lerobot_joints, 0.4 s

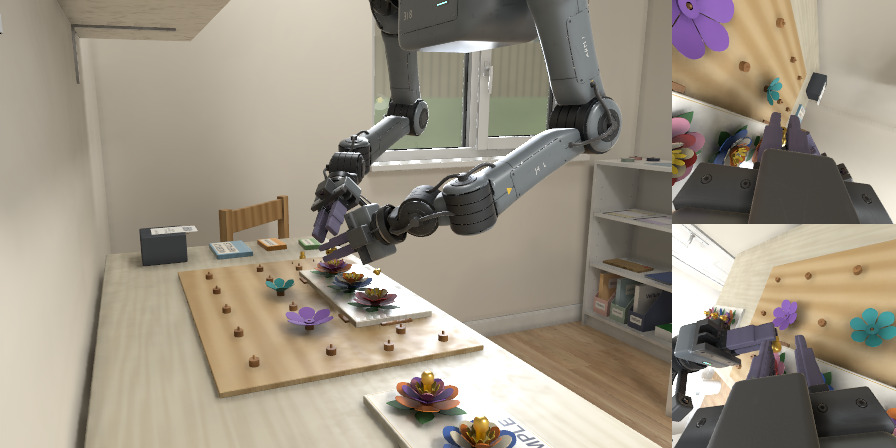R joints -25 24 -30 111 -19 -17 38, 300 -4 146, 50 71 -50, 50 -71 -50, 28. L joints -30 -3 7 102 -56 -16 72, 315 60 122, 53 -72 -45, 24 -38 89, 10. Torso joints 715. Base. Camera 657 1014 381, -34 -92 -20, -94 35 -1
{"right_j1.pos": -24.9, "right_j2.pos": 23.9, "right_j3.pos": -30.0, "right_j4.pos": 111.3, "right_j5.pos": -19.0, "right_j6.pos": -16.6, "right_j7.pos": 37.6, "right_grip.pos": 29, "left_j1.pos": -30.0, "left_j2.pos": -3.3, "left_j3.pos": 7.2, "left_j4.pos": 101.8, "left_j5.pos": -55.5, "left_j6.pos": -16.3, "left_j7.pos": 71.5, "left_grip.pos": 11, "t1.pos": 714.9, "forward.pos": 0.0, "left.pos": 0.0, "turn_left.pos": 0.0}

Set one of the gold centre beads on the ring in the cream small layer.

{"right_j1.pos": -24.9, "right_j2.pos": 23.9, "right_j3.pos": -30.0, "right_j4.pos": 111.4, "right_j5.pos": -19.0, "right_j6.pos": -16.7, "right_j7.pos": 37.7, "right_grip.pos": 29, "left_j1.pos": -27.6, "left_j2.pos": -9.8, "left_j3.pos": 10.4, "left_j4.pos": 102.3, "left_j5.pos": -59.1, "left_j6.pos": -26.0, "left_j7.pos": 104.1, "left_grip.pos": 0, "t1.pos": 714.3, "forward.pos": 0.1, "left.pos": 0.1, "turn_left.pos": 0.0}
